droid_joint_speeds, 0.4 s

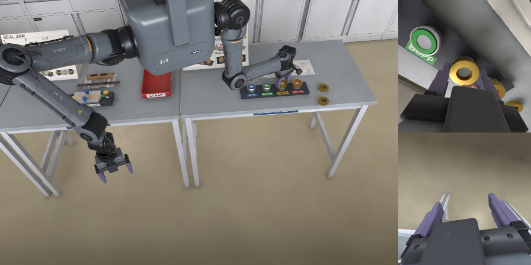R joints -40 122 7 130 -47 -3 142, 322 -382 258, 0 0 -100, 0 -100 0, 94. L joints -1 -3 96 94 28 -92 67, -44 607 52, 0 0 -100, -19 98 0, 56. Torso joints 629. Base. Camera 1060 -261 1265, -61 19 -77, 37 93 -6

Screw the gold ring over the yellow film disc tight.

[0.00, 0.00, 0.00, 0.00, 0.00, 0.00, 0.00, 0.00, 0.04, -0.03, 0.20, 0.04, -0.89, 0.01, -1.31, 0.53, 0.000, 0.000, 0.000, 0.000]
